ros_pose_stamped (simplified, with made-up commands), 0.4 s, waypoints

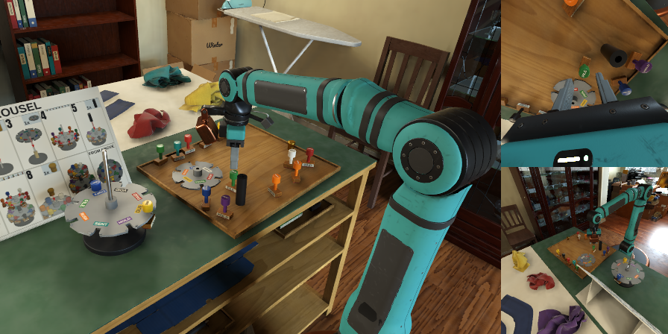R 572 -36 929, 0 0 -100, -76 65 0, 42. Camera -179 600 1523, 62 -58 -53, -65 -76 7
pose: {position: {x: 0.5721, y: -0.0357, z: 0.9293}, orientation: {x: -0.420, y: 0.908, z: 0.001, w: 0.000}}
gripper: {position: 0.0416}

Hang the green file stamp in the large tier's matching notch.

pose: {position: {x: 0.5710, y: -0.0360, z: 0.8870}, orientation: {x: -0.420, y: 0.907, z: -0.001, w: -0.001}}
